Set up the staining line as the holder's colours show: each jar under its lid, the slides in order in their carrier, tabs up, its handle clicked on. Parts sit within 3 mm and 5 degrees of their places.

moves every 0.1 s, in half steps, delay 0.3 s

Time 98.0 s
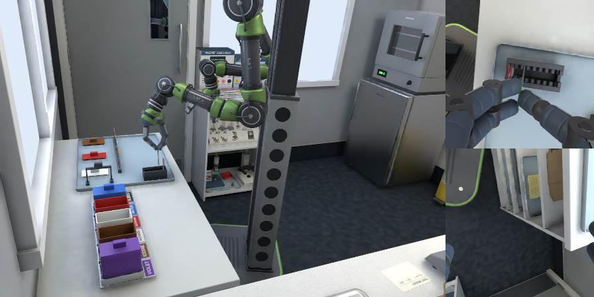C526 R486657668465592482413461470126t500425646i512574647m488574647e575597690 L449658569517597484409509460000t500506644i512493646m488493646e539612565

L500504498514500504500
L506502486526500509500
L511504478530500511500
L511506478526500511500
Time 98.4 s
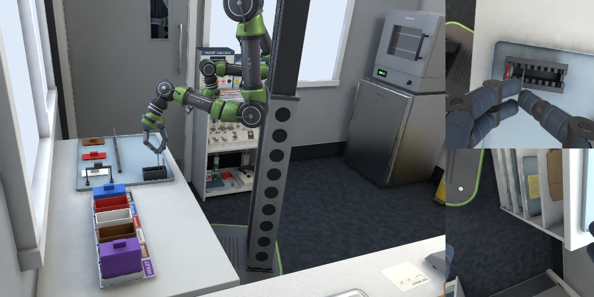C526 R486657668465592482413461470126t500425646i512574647m488574647e575597690 L449660570516597485409509460000t500506644i512494646m488493646e539612564

L506506484516500508500
hold
L500500498504500502500
L500500500
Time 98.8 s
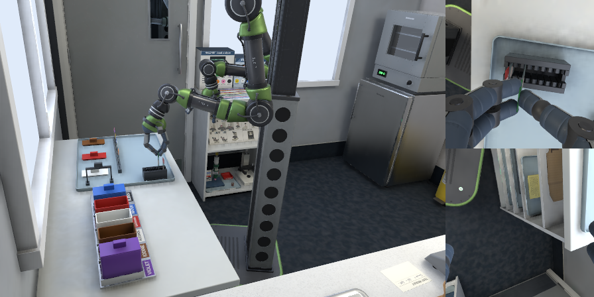C526 R486657668465592482413461470126t500425646i512574647m488574647e575597690 L450661567511599500408510462000t500506644i512493646m488493646e546610567

hold
hold
L502512498
L502524496502500502500
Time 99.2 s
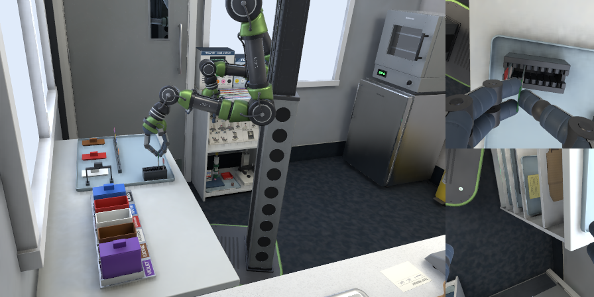C526 R486657668465592482413461470126t500425646i512574647m488574647e575597690 L450661566510599502408510462000t500506644i512493646m488493646e546610567

L502530496
L502528496t500490496i500510496m500509496
L502518498502500500500t500497499i500503499m500503499
Lt500501500i500499500m500499500
Lt500502500i500498500m500498500
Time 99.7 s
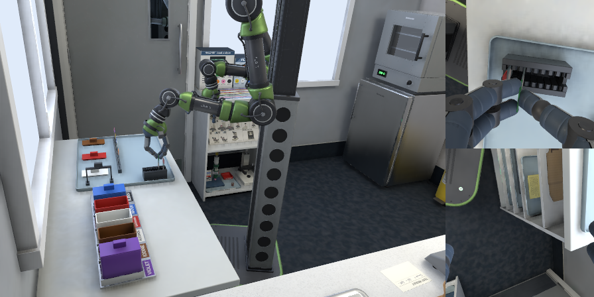C526 R486657668465592482413461470126t500425646i512574647m488574647e575597690 L450665566509600503408510462000t500506645i512493646m488493646e547610568

L500494500i500498500m500497500
L496470504
L488444510t500503500i500497500m500497500
L457440537t500505500i500496500m500497500
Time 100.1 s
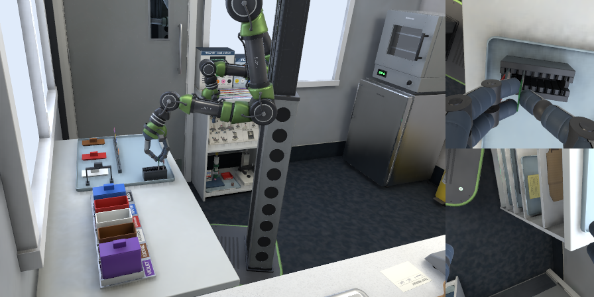C526 R486657668465592482413461470126t500425646i512574647m488574647e575597690 L450666566509600503408510462000t500508645i512491647m488491646e547610568

L424452564500502502500t500505500i500496500
L394472588t500504500m500498500
L382486599500504502500
L378494603
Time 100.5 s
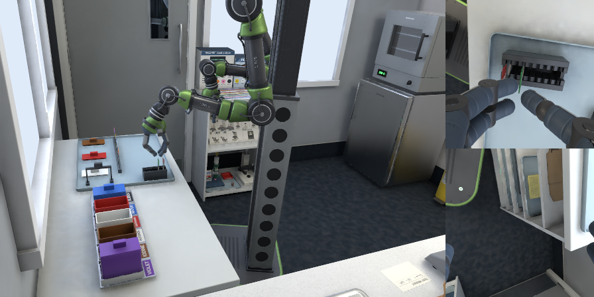C526 R486657668465592482413461470126t500425646i512574647m488574647e575597690 L448660568509600503408510462005t500511645i512489647m488488646e545610567

L377496605
L377496605500502502500
L377498605500504502500
L377498605
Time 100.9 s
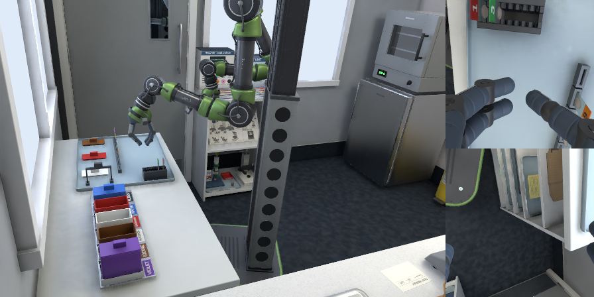C526 R486657668465592482413461470126t500425646i512574647m488574647e575597690 L428657584508600503407509464011t500515645i512487647m488486646e519613569

L382502601500504502500
L402520586
L428538564
L459536537
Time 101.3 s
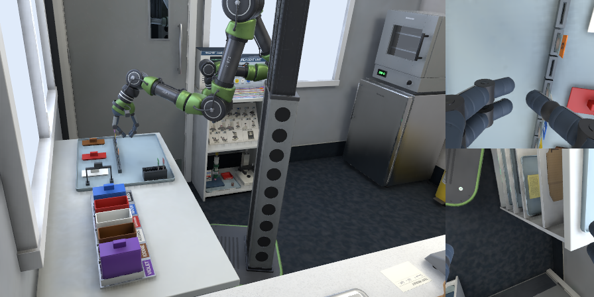C526 R486657668465592482413461470126t500425646i512574647m488574647e575597690 L410657599508600502407509465011t500515645i512486647m488486646e502611576

L482522516
hold
hold
hold
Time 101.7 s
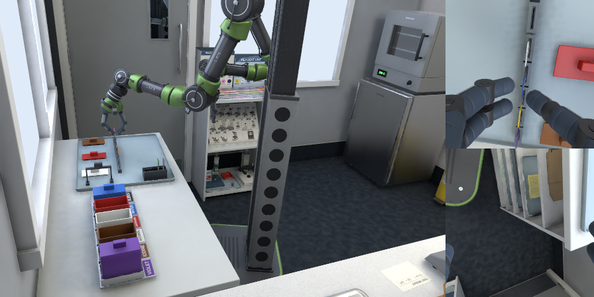C526 R486657668465592482413461470126t500425646i512574647m488574647e575597690 L396661611508600502406508466011t500515645i512486647m488486646e488606583

hold
L504514498502502502500
L506526498502502504500
L508532498
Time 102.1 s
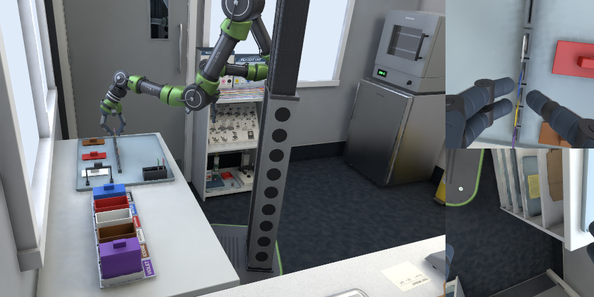C526 R486657668465592482413461470126t500425646i512574647m488574647e575596690 L395662612508600502406508466011t500515645i512486647m488486646e487606583

L506528498t500497500i500504500m500503500
L504520500t500496500i500505500m500504500
L502514500t500496500i500505500m500504500
Lt500496500i500505500m500504500
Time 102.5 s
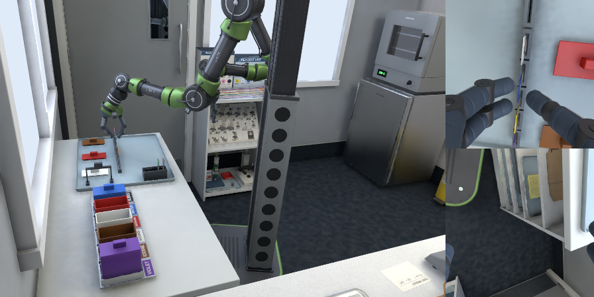C526 R486657668465592482413461470126t500425646i512574647m488574647e575597690 L396666612506600503406507467011t500515645i512486647m488486646e488606583

Lt500496500i500505500m500504500
Lt500496500i500504500m500504500
Lt500500501i500501499m500504500
Lt500495497i500505497m500503498
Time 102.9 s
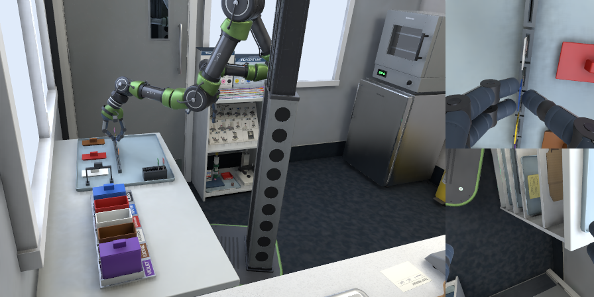C526 R486657668465592482413461470126t500425646i512574647m488574647e575597690 L396669612506600503406507467002t500510645i512492647m488490646e488606583

Lt500489494i500509495m500507496
Lt500485491i500513494m500510494
Lt500486493i500512495
L502498498m500510496
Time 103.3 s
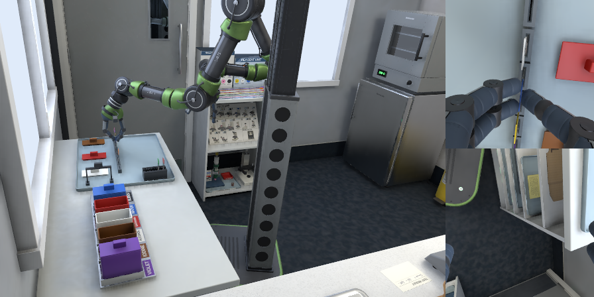C526 R486657668465592482413461470126t500425646i512574647m488574647e575597690 L396669612506600503406507467000t500509646i512494647m488493647e488606583

hold
Lt500487494
hold
hold
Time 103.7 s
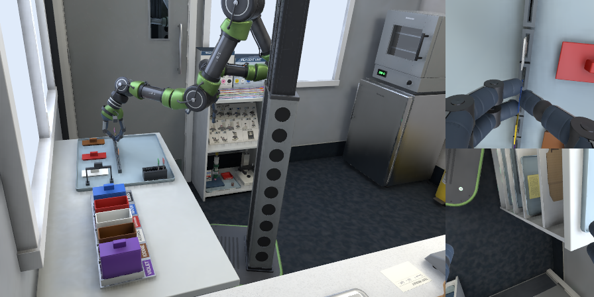C526 R486657668465592482413461470126t500425646i512574647m488574647e575597690 L396669612506600503406507467000t500507644i512494646m488494646e488606583

L502474498
L502444498
L502404500
L506376496
L520370484498500500500
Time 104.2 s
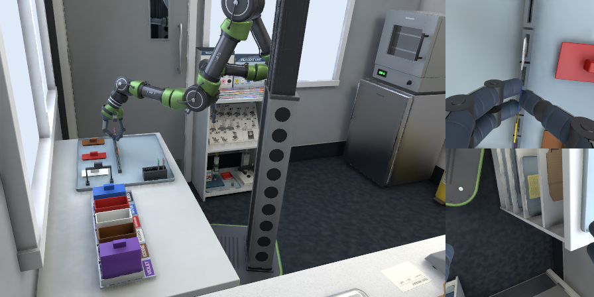C526 R486657668465592482413461470126t500425646i512574647m488574647e575597690 L396665612506600503406506467000t500507644i512495646m488494646e489606583

L541384463496500498500
L572422434492500496500
L598458410488498496500
L617484393486498494500
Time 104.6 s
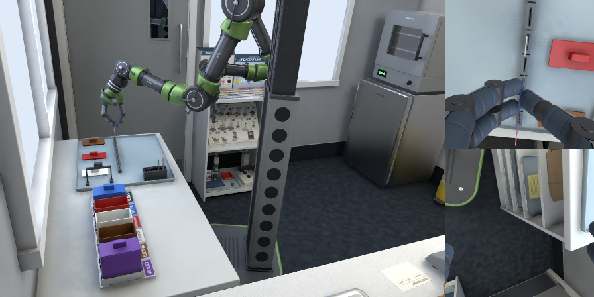C526 R486657668465592482413461470126t500425646i512574647m488574647e575597690 L397648611505600502406506467000t500507644i512495646m488494646e489606583

L623494387486498494500
L625498385486498494500
L625500385484498494500
L627500385484498494500
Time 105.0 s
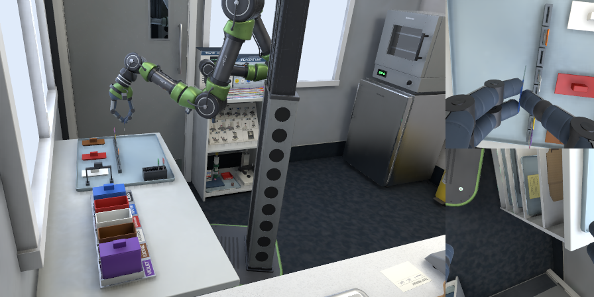C526 R486657668465592482413461470126t500425646i512574647m488574647e575597690 L412641597508600497406506466000t500507644i512495646m488494646e499610577

L623504389486498494500
L604524406488498496500
L580542428490500496500
L547538455
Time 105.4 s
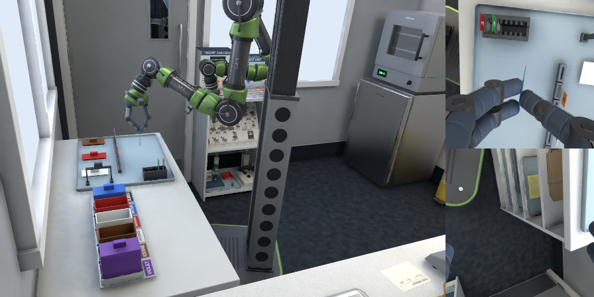C526 R486657668465592482413461470126t500425646i512574647m488574647e575597690 L432641578511599489407506464000t500507644i512495646m488494646e519613570

L523524479496500498500
hold
hold
hold
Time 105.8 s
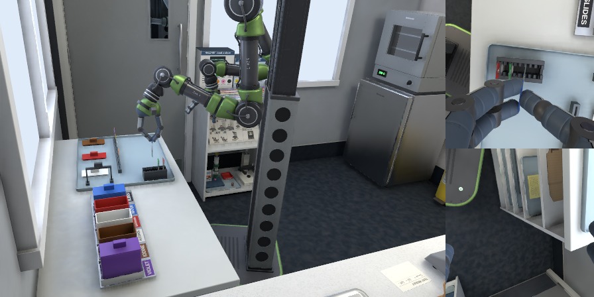C526 R486657668465592482413461470126t500425646i512574647m488574647e575597690 L445646566512598484407506464000t500507644i512495646m488494646e535612566

L502500500
hold
L500500502500496496500
L496502506502490490500
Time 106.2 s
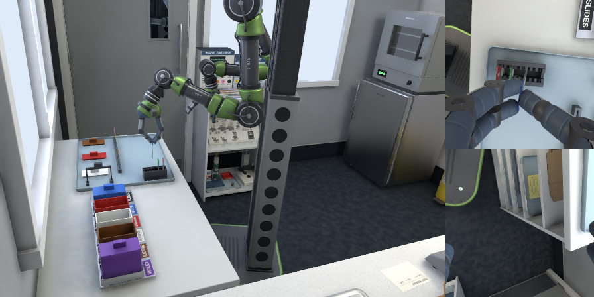C526 R486657668465592482413461470126t500425646i512574647m488574647e575597690 L445647566513598484407506464000t500507644i512494646m488493646e537612566

L494514508504488488500
L496536506502490490500
L500556502
L502564500
L504558500
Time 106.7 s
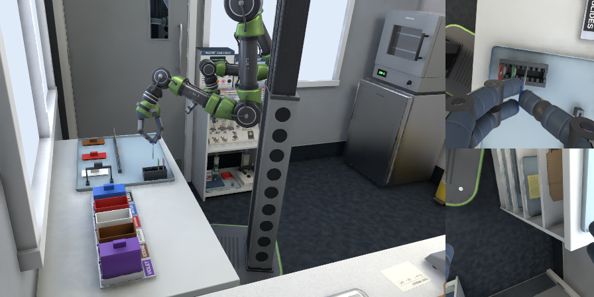C526 R486657668465592482413461470126t500425646i512574647m488574647e575597690 L445648566517597485409510460000t500507644i512494647m488493646e533613567

L502542500
L500524504
L496512508
L498506504508500504500t500488494i500512494m500511494
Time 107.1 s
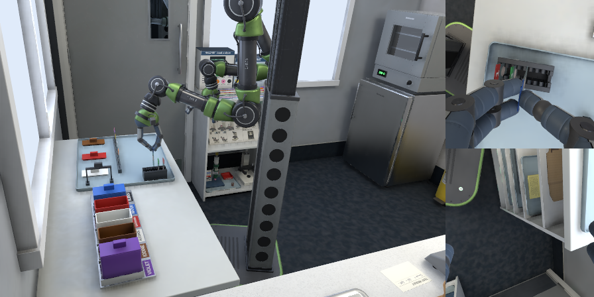C526 R486657668465592482413461470126t500425646i512574647m488574647e575597690 L445657567520597486410513458000t500507644i512494647m488493646e533613567

L502502492522500509500
L508504480530500511500
L511506476530500511500
L508506482522500509500
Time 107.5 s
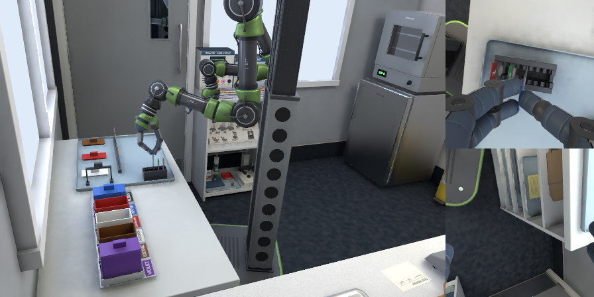C526 R486657668465592482413461470126t500425646i512574647m488574647e575597690 L444660568520597487410512458000t500507644i512494646m488493646e533612567

hold
L502502496
hold
hold
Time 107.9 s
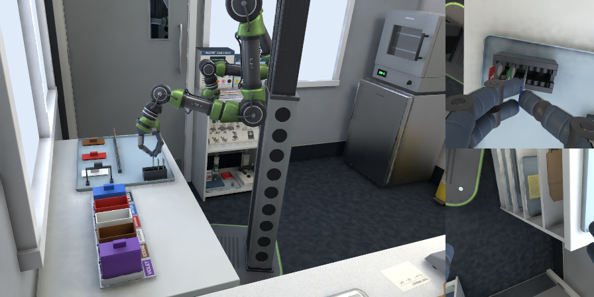C526 R486657668465592482413461470126t500425646i512574647m488574647e575597690 L446661565514599503409514460000t500507644i512494646m488493646e540612569

hold
hold
L502510498502500502500
L502520498
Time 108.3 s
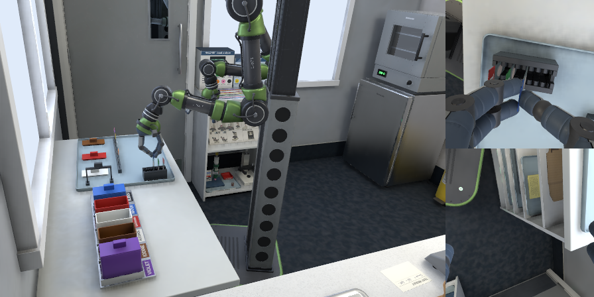C526 R486657668465592482413461470126t500425646i512574647m488574647e575597690 L446661564513599504409514461000t500507644i512494646m488493646e540611569

L502526496
L502526496502500500500t500492496i500510496m500508496
Lt500497499i500503499m500503499
Lt500501500i500499500m500499500
Lt500502500i500498500m500498500
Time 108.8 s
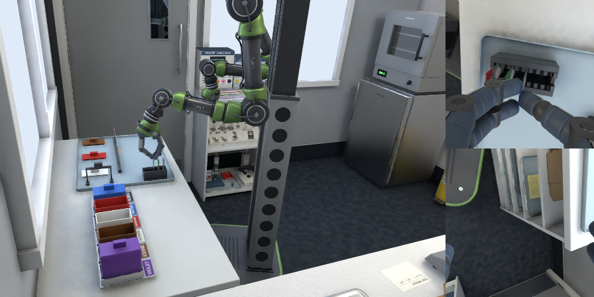C526 R486657668465592482413461470126t500425646i512574647m488574647e575597690 L446664564513599505409514461000t500507644i512494646m488493646e541611569

L500494502t500502500m500498500
L498466506
L488440516500500502500t500503500i500497500m500497500
L461438547t500504500i500494500m500496500
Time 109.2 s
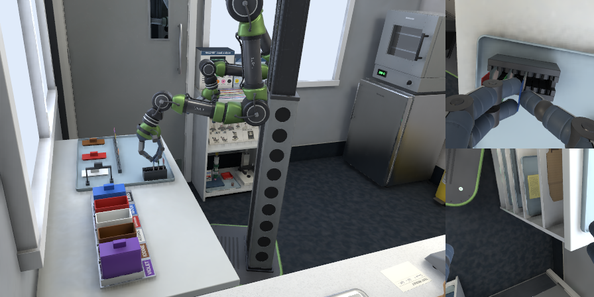C526 R486657668465592482413461470126t500425646i512574647m488574647e575597690 L446666564513599505409514461000t500509644i512493647m488492646e541611569

L430456582500502502500t500504501
L407476610500504502500t500503501
L397490624500504504500
L393496628498504504500
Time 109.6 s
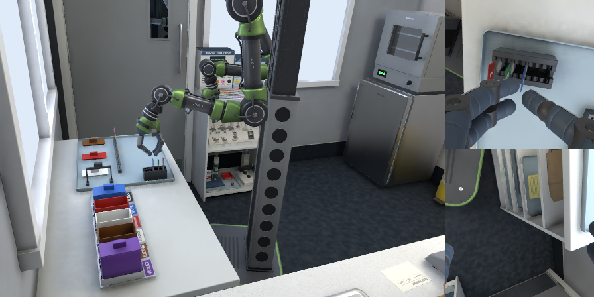C526 R486657668465592482413461470126t500425646i512574647m488574647e575597690 L442658568512599505409513461007t500512644i512489647m488488646e535612568

L393498630t500501500m500499500
L393496629500504504500
L395496630500504504500
L395496630500504504500
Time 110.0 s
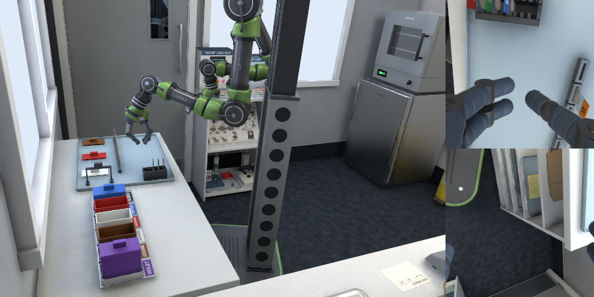C526 R486657668465592482413461470126t500425646i512574647m488574647e575597690 L428656585511599504408512463010t500514645i512486647m488487646e521613569

L395498628500504504500
L395498628500504506500
L399502624
L416520604
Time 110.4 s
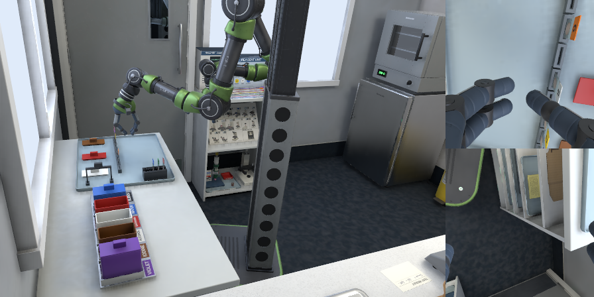C526 R486657668465592482413461470126t500425646i512574647m488574647e575597690 L410656606510600503407510464011t500515645i512486647m488486646e500610578

L436538579500502504500
L463536545
L483522522
hold
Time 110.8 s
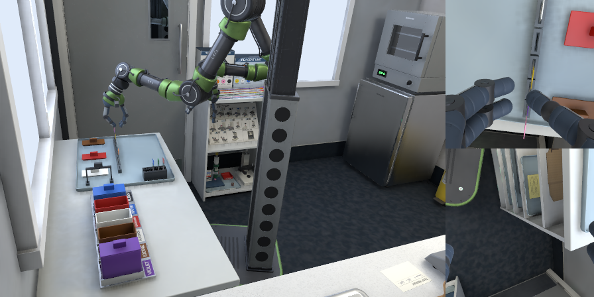C526 R486657668465592482413461470126t500425646i512574647m488574647e575597690 L393657626508600502406508466012t500515645i512486647m488486646e482602590

hold
hold
hold
hold
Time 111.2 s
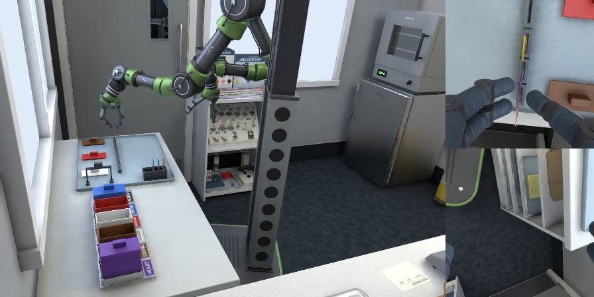C526 R486657668465592482413461470126t500425646i512574647m488574647e575596690 L388662632507600502406507467012t500515645i512486647m488486646e476598594

L504514498
L506528498
L506534498
L504528498t500496500i500505499m500503500
L502520498i500506499m500504500
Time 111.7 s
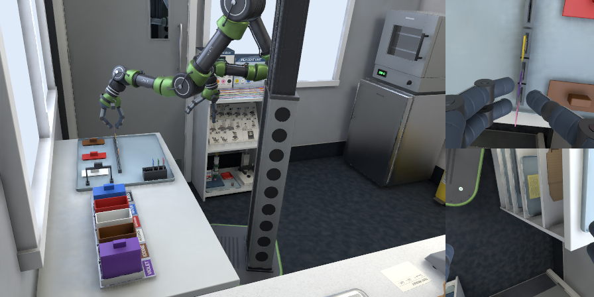C526 R486657668465592482413461470126t500425646i512574647m488574647e575597690 L388663632506600502406507467012t500515645i512486647m488486646e476598594

L502512498t500496500i500505500
L500506498t500495500i500504500m500504500
Li500504500m500504500
Lt500495500i500504500m500504500
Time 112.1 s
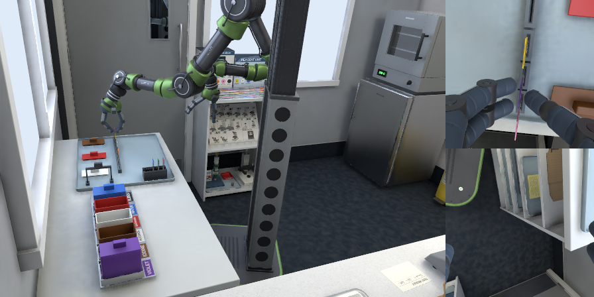C526 R486657668465592482413461470126t500425646i512574647m488574647e575596690 L389668632507600502406507467006t500512645i512490646m488488646e476598594

Lt500501500i500499500m500504500
Lt500497498i500503498m500502499
Lt500491495i500507496m500506497
L502486498t500485492i500512495m500509495
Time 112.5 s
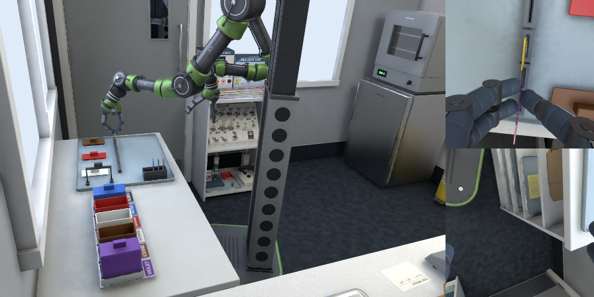C526 R486657668465592482413461470126t500425646i512574647m488574647e575596690 L389669632506600502406507467000t500508646i512493647m488492647e476597595

L502460498t500485492i500512495m500510495
L502422498t500486493
L502384498
L512368486
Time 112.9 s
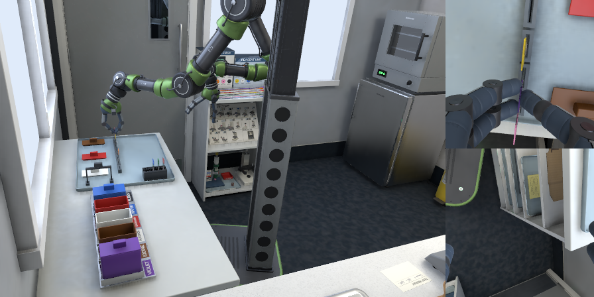C526 R486657668465592482413461470126t500425646i512574647m488574647e575597690 L389668632506600502406507467000t500507644i512494646m488494646e476598594

L529376465498500498500
L554406433494500498500
L576444402492500496500
L595474378490498496500
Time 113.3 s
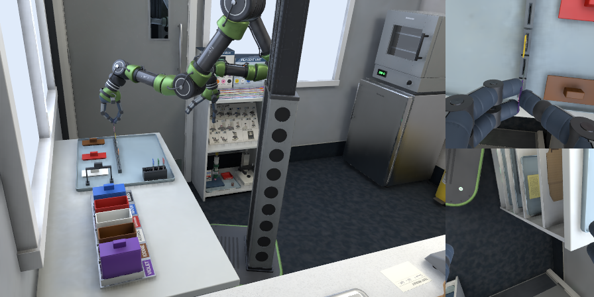C526 R486657668465592482413461470126t500425646i512574647m488574647e575596690 L389653631506600502406506467000t500507644i512494646m488494646e477599594

L605492364488498494500
L609498361488498494500
L609500359488498494500
L609500359486498494500
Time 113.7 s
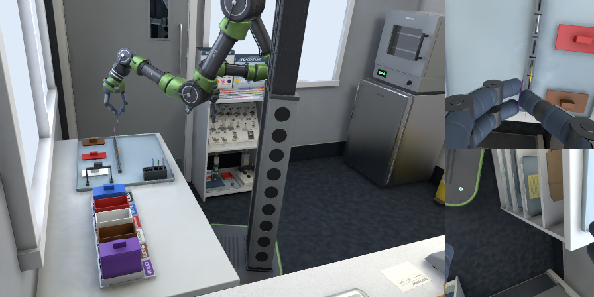C526 R486657668465592482413461470126t500425646i512574647m488574647e575597690 L401641615507600498406506466000t500507644i512494646m488494646e490607584

L607502358486498496500
L609502361486498496500
L609500361488498496500
L599512374488498494500
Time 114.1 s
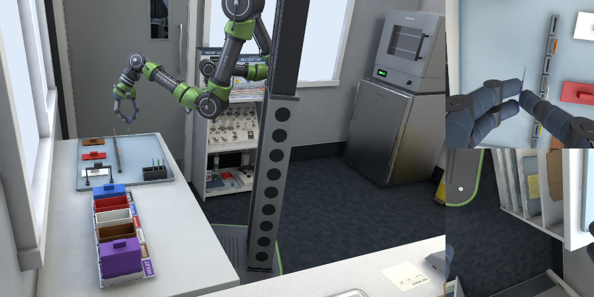C526 R486657668465592482413461470126t500425646i512574647m488574647e575597690 L416641595510599493407507465000t500507644i512494646m488494646e503611576

L580534398490498496500
L556542429492500496500
L531532461
hold
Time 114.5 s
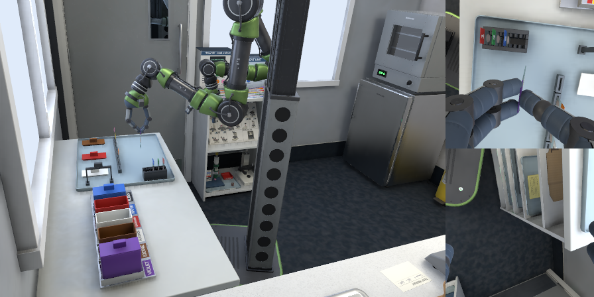C526 R486657668465592482413461470126t500425646i512574647m488574647e575597690 L435642571513598486407506463000t500507644i512494646m488494646e526613568

L504506496498500500500
hold
hold
hold
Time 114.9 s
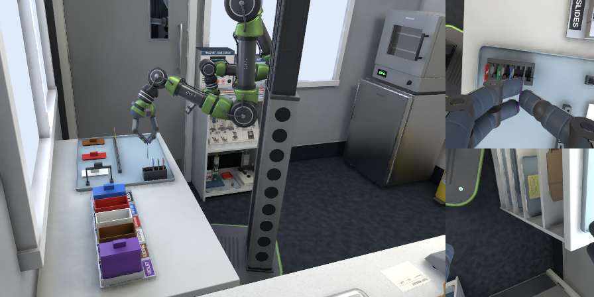C526 R486657668465592482413461470126t500425646i512574647m488574647e575597690 L440647564514598484407507463000t500507644i512494646m488494646e531613567

hold
L500500500
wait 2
L498524506502496498500t500487494m500510495
L498548510502494494500
L498564510
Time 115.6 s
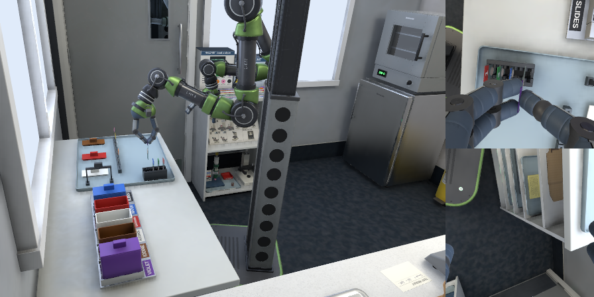C526 R486657668465592482413461470126t500425646i512574647m488574647e575597690 L440647564514598483407507463000t500507644i512494646m488494646e531613567

L498564506
L500550504500498500500
L500534502
L500518506
